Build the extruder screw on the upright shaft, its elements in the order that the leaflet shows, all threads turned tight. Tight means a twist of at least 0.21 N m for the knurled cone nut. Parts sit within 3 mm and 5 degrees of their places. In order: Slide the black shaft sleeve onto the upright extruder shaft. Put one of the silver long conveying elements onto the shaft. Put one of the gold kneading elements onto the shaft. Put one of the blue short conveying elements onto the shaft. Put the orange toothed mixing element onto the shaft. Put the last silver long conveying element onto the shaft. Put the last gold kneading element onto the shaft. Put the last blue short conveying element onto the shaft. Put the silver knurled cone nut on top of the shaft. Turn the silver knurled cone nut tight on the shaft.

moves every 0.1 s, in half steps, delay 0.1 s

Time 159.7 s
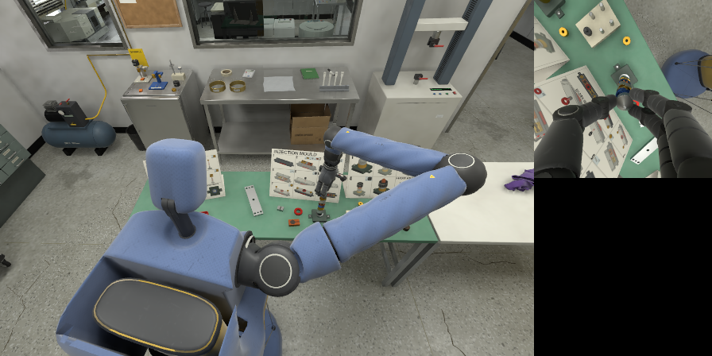C548 R563750450501600501429501429018t500479677i515520678m485520678e625631366

R499498498500598500500e504512499
R498496497503598500500
R498496497503598500500e505512494
R498498497501596502500
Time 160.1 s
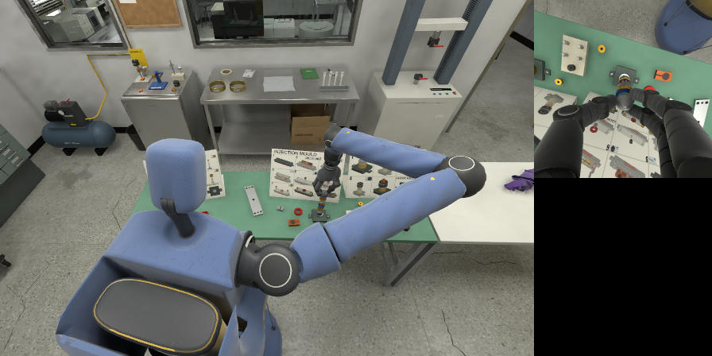C548 R564749449501600501400501493018t500480677i515520678m485520678e625633366

R496496498501596502500e503510498
R496496498500596500500
R496496498500596500500
R496498498501596502500e503512498
